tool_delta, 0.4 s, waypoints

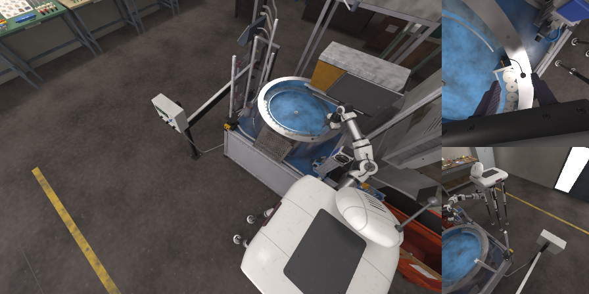R 759 996 674, 1 100 1, 1 1 -100, 54. Base. Camera 1235, -1 88 47, 100 1 0

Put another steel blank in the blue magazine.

R460450567501500497500 B500500500
